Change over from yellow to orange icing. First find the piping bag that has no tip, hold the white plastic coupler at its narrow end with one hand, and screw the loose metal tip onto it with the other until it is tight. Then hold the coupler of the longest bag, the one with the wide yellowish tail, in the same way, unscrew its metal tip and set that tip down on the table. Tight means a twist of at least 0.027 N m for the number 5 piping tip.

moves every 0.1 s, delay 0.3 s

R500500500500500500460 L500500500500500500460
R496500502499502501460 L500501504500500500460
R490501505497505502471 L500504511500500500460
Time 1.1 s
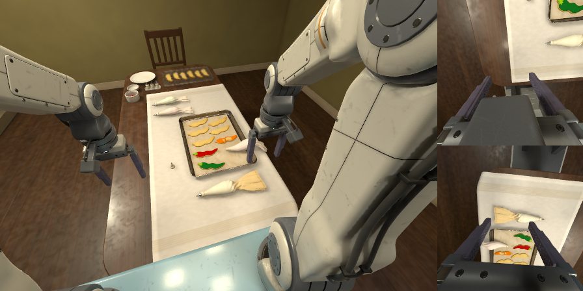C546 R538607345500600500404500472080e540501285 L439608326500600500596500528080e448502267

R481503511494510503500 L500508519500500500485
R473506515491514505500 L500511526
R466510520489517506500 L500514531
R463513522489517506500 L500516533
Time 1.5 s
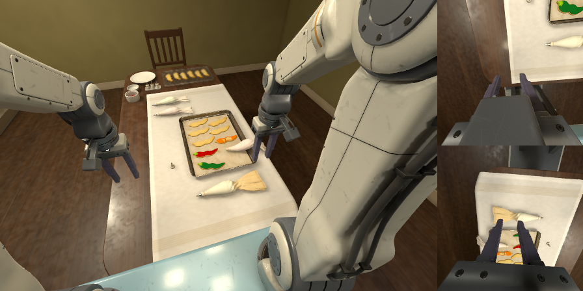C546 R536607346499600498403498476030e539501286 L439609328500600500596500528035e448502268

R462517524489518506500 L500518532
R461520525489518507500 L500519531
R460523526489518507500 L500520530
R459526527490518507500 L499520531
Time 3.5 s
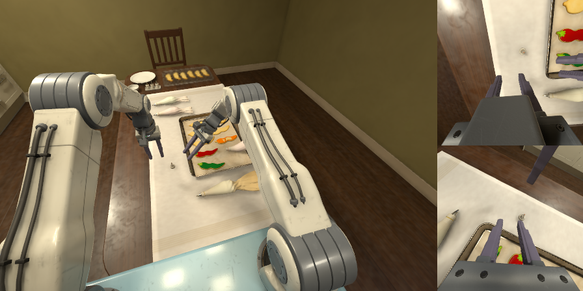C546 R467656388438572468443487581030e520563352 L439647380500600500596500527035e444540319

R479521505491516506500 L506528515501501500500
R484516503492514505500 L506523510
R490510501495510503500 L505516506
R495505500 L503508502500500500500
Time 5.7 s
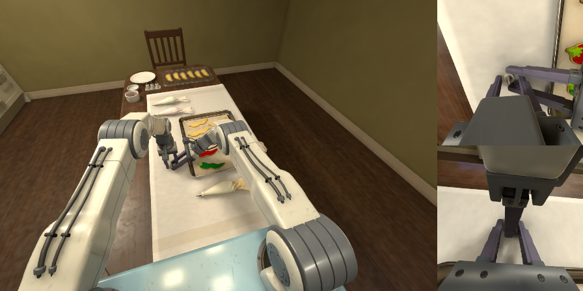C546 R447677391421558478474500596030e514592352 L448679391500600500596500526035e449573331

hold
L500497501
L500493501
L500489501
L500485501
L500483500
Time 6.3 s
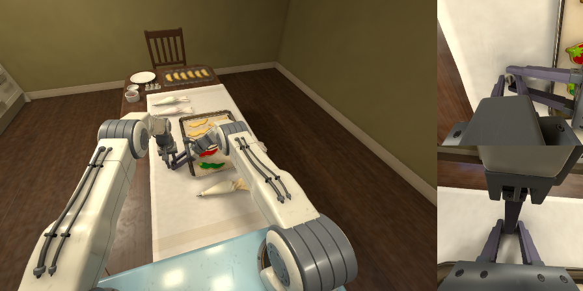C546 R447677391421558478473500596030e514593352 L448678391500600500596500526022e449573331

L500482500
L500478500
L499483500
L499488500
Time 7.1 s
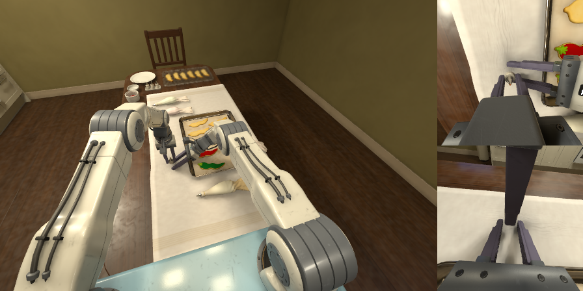C546 R447677392421558479474500596030e515593352 L448668391500600500596500526022e449565329

R507489502500500499512 L499496500499491497500
R517481505501501494500 L499493499498486496500
R527475510503502488500 L499490499498482495500
R540474514503503483500 L500489498498480494500
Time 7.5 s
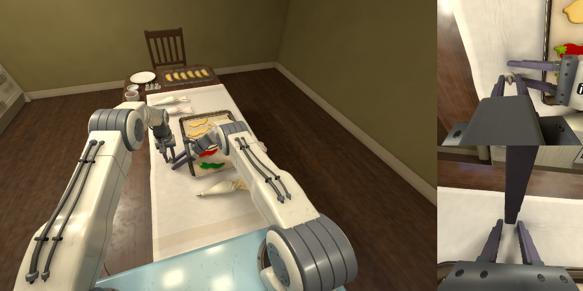C546 R447677391421558479474500596030e515592352 L448668391500600500596500528022e449565329

R550474517503503481500 L500489499497479494500
R557475520503503480500 L501489499497478494500
R559478521503503480500 L502489499496479494500
R561482523504503481500 L503489499496479494500
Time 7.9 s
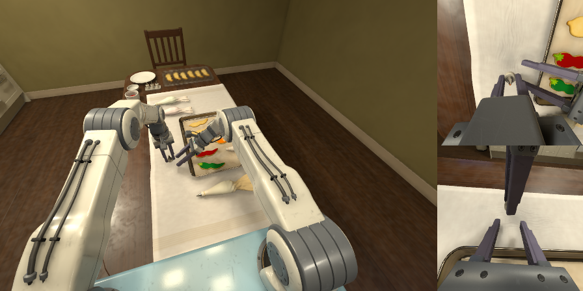C546 R456670394428567482476500597042e517578353 L447665391506600498588495546022e447564329

R562485523503503481500 L503489499496479494500
R563489523503503481500 L504489500496479494500
R564492524503503480500 L504489500495479494500
R563498523504503479500 L505490500495479494500
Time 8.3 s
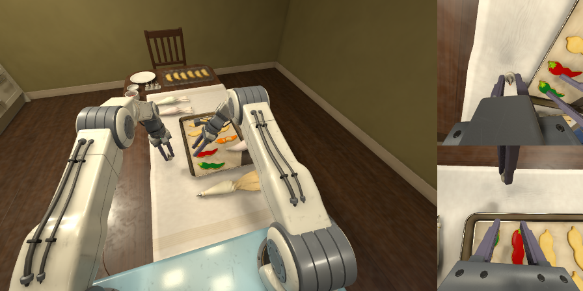C546 R477662402446583488480502598042e523564353 L448661390514599496573492568022e444562328

R560503523504503478500 L506490500494479494500
R552511520504504478500 L506490500494479494500
R543517516504504478500 L507490500494479494500
R529520510504503481500 L507490500494480494500
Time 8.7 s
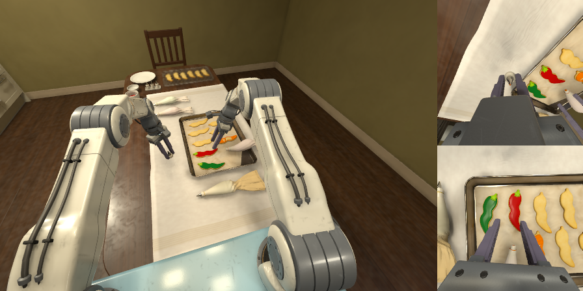C546 R500659410467594493484502599042e529560353 L449657390523597496551492586022e442561328

R516519506503502485500 L508490500494480494500
R507514503502501491500 L508490501493480494500
L509490500493480494500
L510490500492480494500
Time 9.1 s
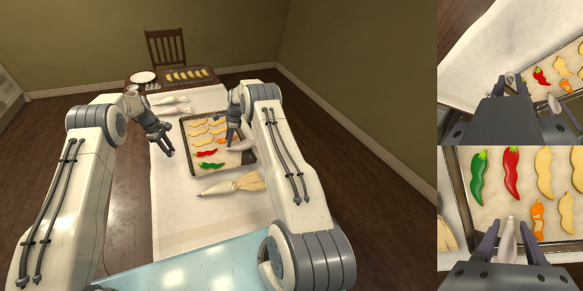C546 R516663417492600499489500599042e529564354 L452653390531595496527496596022e441561327

L510491501492480494500
L509491501492480494500
L510491501492480494500
L510491501492480494500
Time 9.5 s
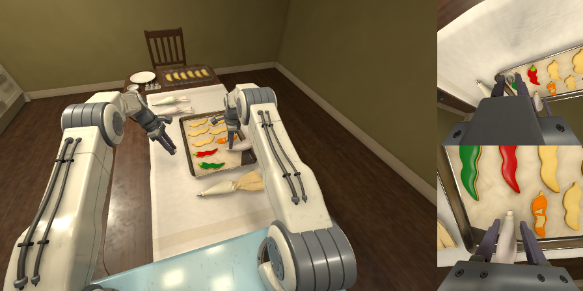C546 R518667417500600500490500600042e528566354 L455650390539592496502503600022e440560327

L511492501491480494500
L510491502491481494500
L511491501491481494500
L511492502491481494500
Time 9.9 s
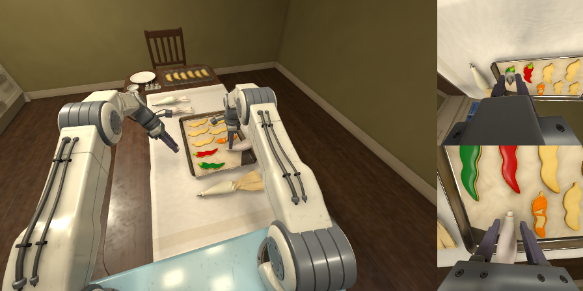C546 R518667417500600500490500600042e528566354 L459647391546589498477514596022e439559327

L511492502490481493500
L511493502490481493500
L511493502490481493500
L512493502490482493500
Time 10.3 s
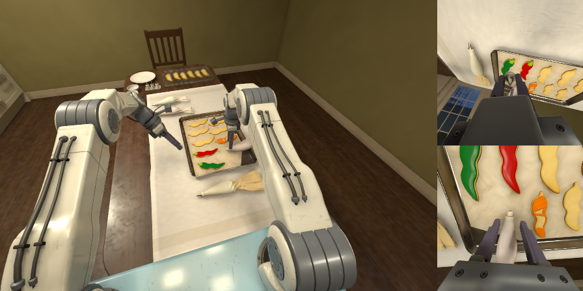C546 R518667417500600500490500600042e528566354 L462643391553585500457527586022e439557326

L512493502489482493500
L512493502489482493500
L512493502489482493500
L511494502489482493500
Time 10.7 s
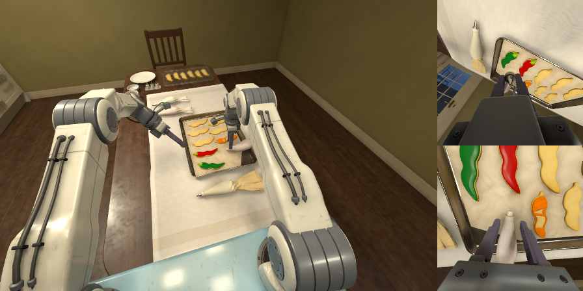C546 R518667417500600500490500600042e528566354 L466641392560580503441542569022e439556326

L511494502489483492500
L510495502489483492500
L510495502488483492500
L510496502488483492500
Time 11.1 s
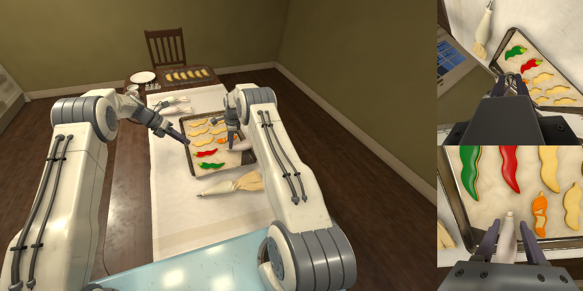C546 R518667417500600500490500600042e528566354 L471639393566575507432555548022e439555325

L510496502488483492500
L510496503488483492500
L510496503488483492500
L510496503488484491500
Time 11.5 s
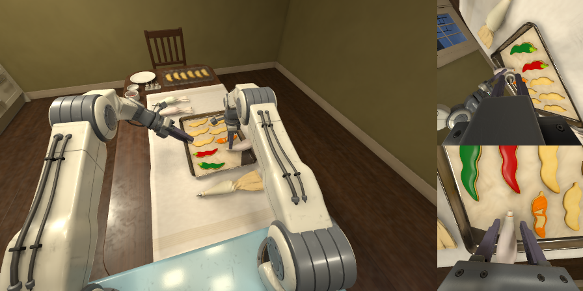C546 R518667417500600500490500600042e528566354 L474637394571569511430568524022e439554325

L509497502488484491500
L508497502487484491500
L507498502488485491500
L505499502492490494500
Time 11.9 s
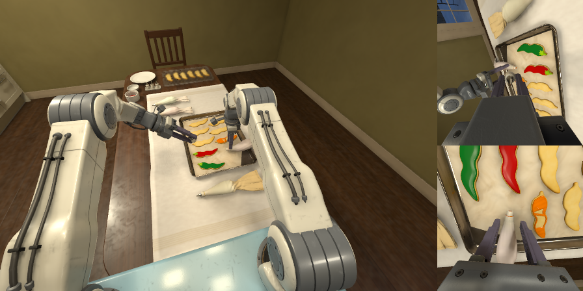C546 R518667417500600500490500600042e528566354 L478636395575564516435576499022e439553325

L502500501496495497500
hold
hold
hold
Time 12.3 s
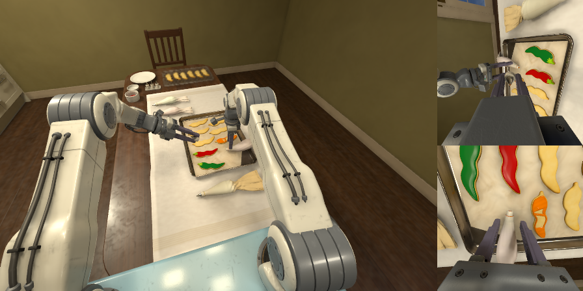C546 R518667417500600500490500600042e528566354 L481635395578558521446581477022e439553325

L503499501495495496500
L505499502491490493500
L506500502488486490500
L506500502488486490500
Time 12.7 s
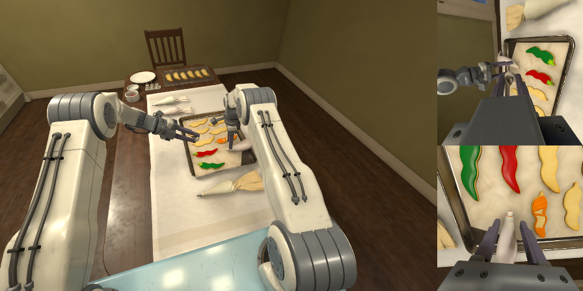C546 R518667417500600500490500600042e528566354 L481635396579558522447581475022e440553325

L505500502489487491500
L503500502491490493500
hold
hold
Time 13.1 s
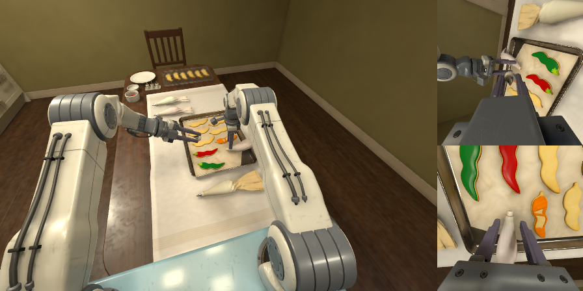C546 R518667417500600500490500600042e528566354 L483635396581552527462581456022e440553325

hold
R501509499500501500500 L500500500499500500500
R501519499500502500500
R501525499499503500500
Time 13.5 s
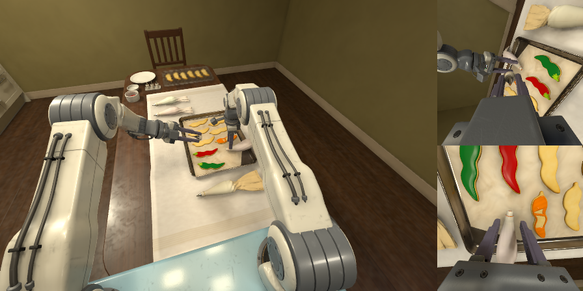C546 R518667417500600500490500600042e528566354 L483635397582550529469580448022e440553325

R501523500
R501518500
R500513500
R500507500
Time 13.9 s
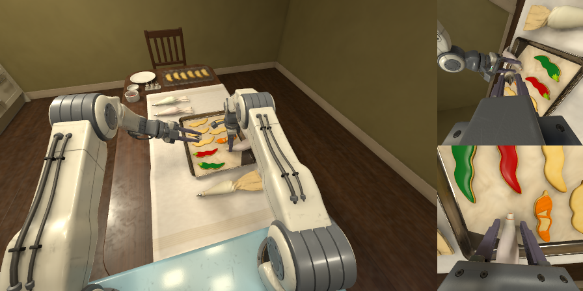C546 R518673417500600500493500600042e528570355 L483635397582550529469579448022e440553325

hold
R500501500
R500500500501500500475
hold
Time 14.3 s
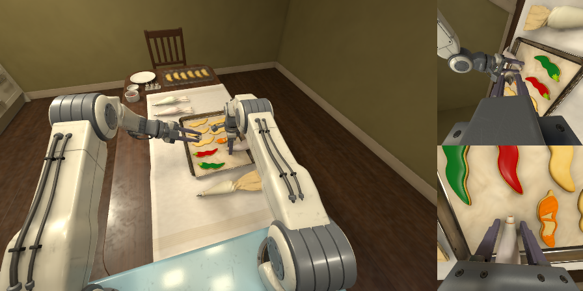C546 R518678417500600499493500600042e528575356 L483635397582550529469580448022e440553325

hold
hold
R500499500499500500500
R500495499498499501493
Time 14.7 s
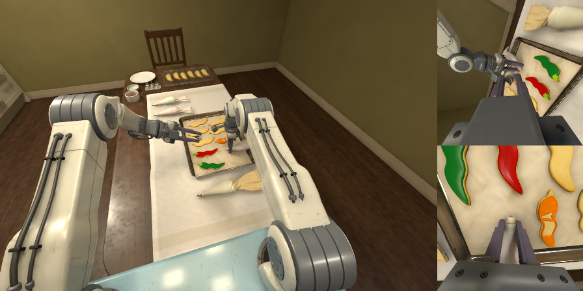C546 R518678417500600500493500600022e528575356 L483635397582550529469580448022e440553325

R500490498497498503504 L501500500
R501484497496497506500 L504502501501500500500
R502482495495496509500 L509504502502501500500
R503483494494496510500 L514508504502502501500
R503484493494495511500 L517510506502502501500
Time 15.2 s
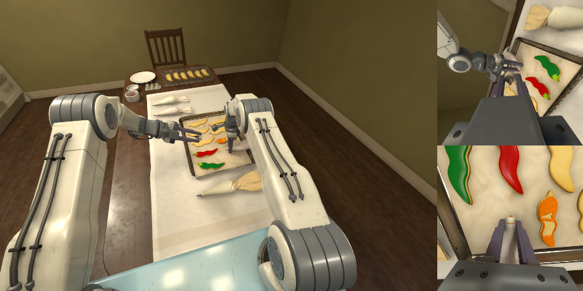C546 R518676417498600498492501600022e528575356 L483635397582550529469580448022e440553325

R504486492495495512500 L519512507502502501500
R504487492496495512500 L520512507503502501500
R505488492497495513500 L520512507
R505490493498495513500 L520512507503501501500
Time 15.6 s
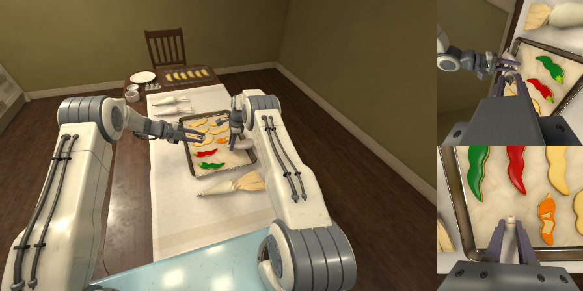C546 R519670415487599492487507599022e533573356 L488637398582550528468580450022e442556326

R505490493499495513500 L520513507502501501500
R504490494500495512500 L520512507503502501500
R503490496501495512500 L520512507
R503491497501495512500 L520511507502502500500
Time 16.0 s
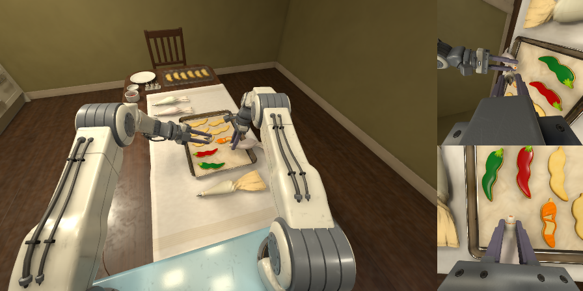C546 R521666412472595486479508597022e539571356 L495642401582550528466581453022e446561328

R502493498501496511500 L520512507502502500500
R502494499502497509500 L519512507503502501500
L517510506
L513507505502501500500
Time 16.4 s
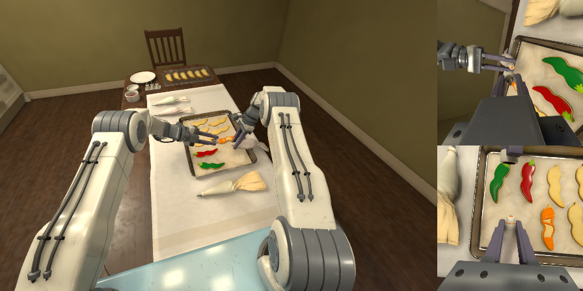C546 R522663410459590485472504596022e544570356 L502646403582550527464582456022e450567330

L508504503
hold
hold
hold
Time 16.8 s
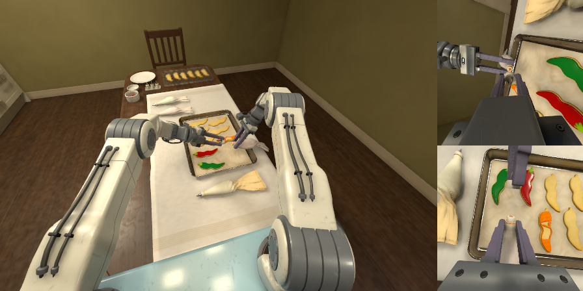C546 R522661410453587485469500595022e547571356 L508650406582550527463583459022e454573330

L506505502500500499507
L512509505500500498500
L517512506
L517510506501500499500
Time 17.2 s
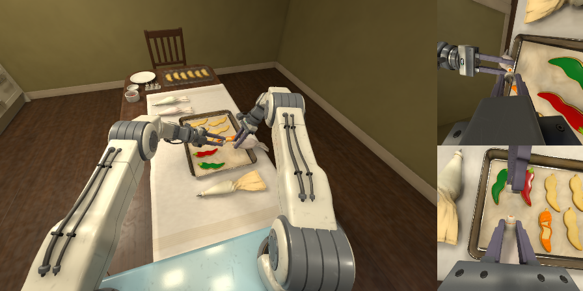C546 R522661410453587485469500595022e547571356 L509650406583550527463584460022e454574330

L515508505
L512507504
L509505503
L508504502
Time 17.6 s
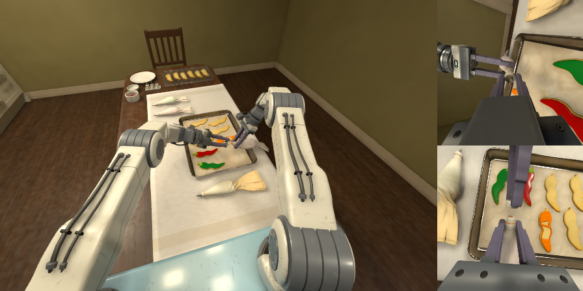C546 R522661410453587485469500595022e547571356 L515654408583548527464584460022e457581331

L507504502
L506504502503501501500
L504503502519510506500
L502501501537521512500
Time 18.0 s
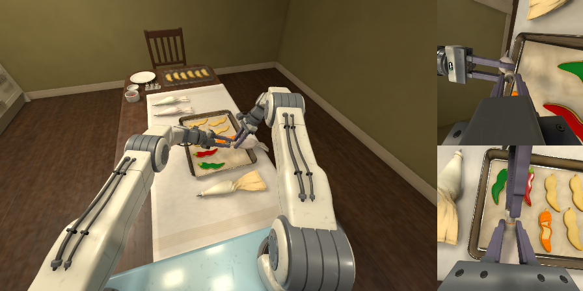C546 R522661410453587485469500595022e547571356 L518656409584548527464585460022e459585331

L501501501549528516500
L500501500554531518500
L500501500555531518500
L500501500555532519500
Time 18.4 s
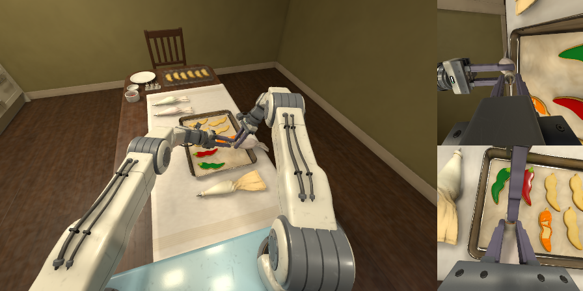C546 R522662410453587485469500595022e547571356 L520657410584548527453588491022e460587330

L500501500555532519500
L500501500555532519500
L499501500556531518500
L499501500556531518500
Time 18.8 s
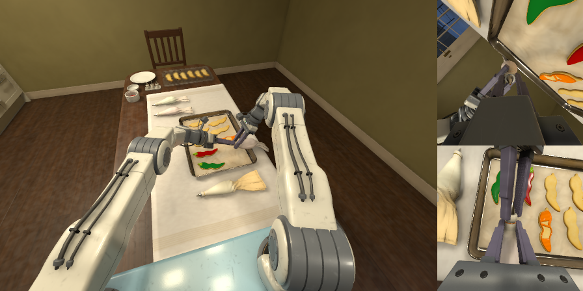C546 R522662410453587485470500595022e547571356 L520657410584548527447557563022e460587330

L499501500555531518500
L499501501555532518500
L499501501555532518500
L499501501556532518500
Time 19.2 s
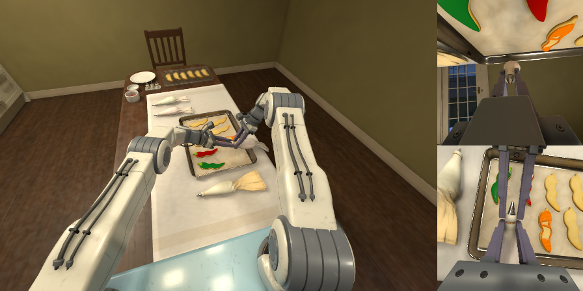C546 R522662410453587485469500595022e547571356 L520657410584548527474490596022e460587330

L499501501556531518500
L499501501556531519500
L499501501555531519500
L499501501555531519500
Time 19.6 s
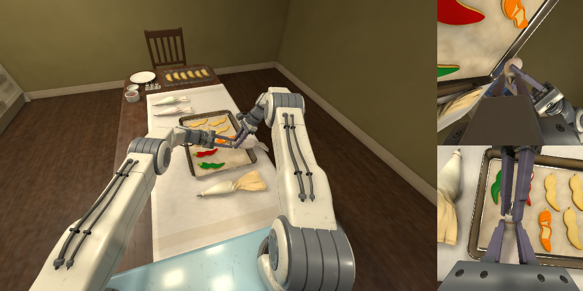C546 R522662410453587485470500595022e547571356 L520657410584547527518430569022e460588330

L499501501555531518500
L499501501556531518500
L499501501556531518500
L499500501556531519500
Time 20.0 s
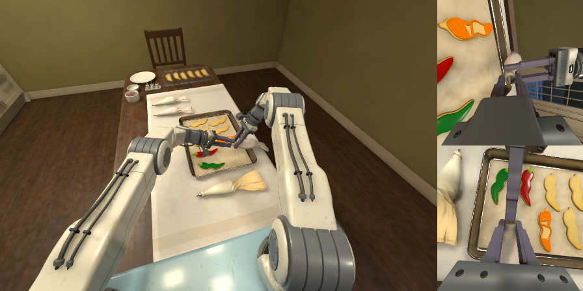C546 R522661410453587485470499595022e547571356 L520657409584548527550413499022e460588330

L500500501555531519500
L500500501555531519500
L500500501555532518500
L500501501555531518500
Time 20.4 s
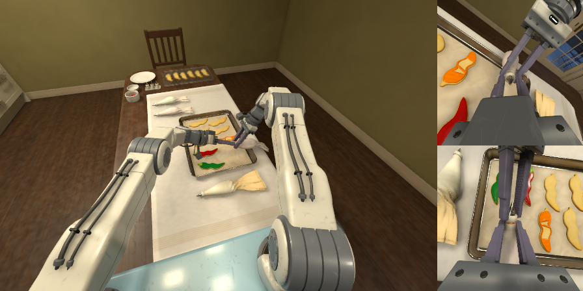C546 R522661410453587485469500595022e547571356 L520657409584548527551451429022e460588330

L500501501555531518500
L499500501552529517500
L498499500537521512500
L496498499
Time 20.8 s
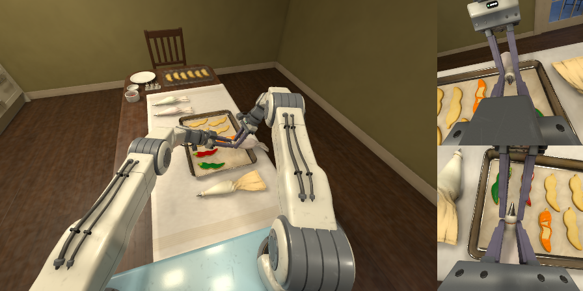C546 R522661410453587485469500595022e547571356 L520657410584548527519520404022e460588330

hold
R501499500500500500500
R502500501
hold
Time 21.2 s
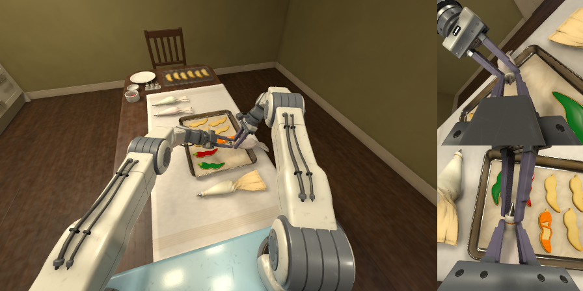C546 R522661410452587485469500595022e547571356 L520657409583548527493558419022e460587330

hold
L500500501500500500510
L502501501496498499509
L503501501480489493500
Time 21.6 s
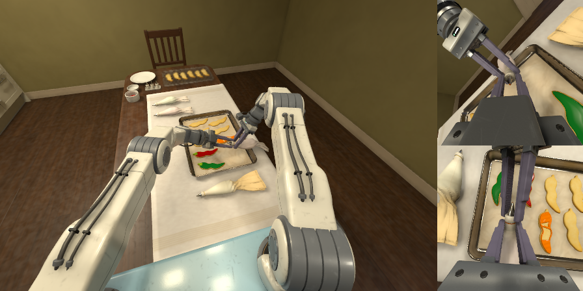C546 R522661410452586485469500595022e547571356 L519657409583548527493558419022e460587330

L503501500462478487500
L501500500450471484500
L501500500445468483500
L500500500444468482500
